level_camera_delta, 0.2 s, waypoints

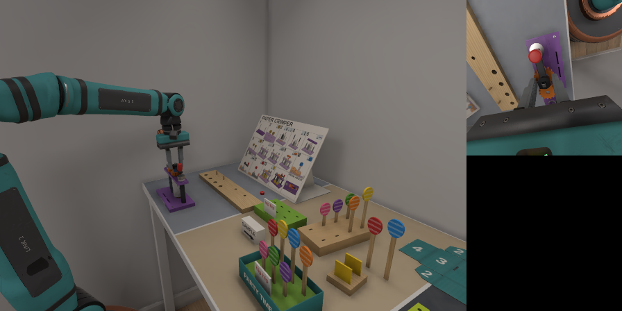R -229 333 940, 0 100 -1, -88 -1 -48, 30. Base. Camera 1281, -1 31 95, 100 4 0

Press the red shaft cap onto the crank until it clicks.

R500480499500500500500
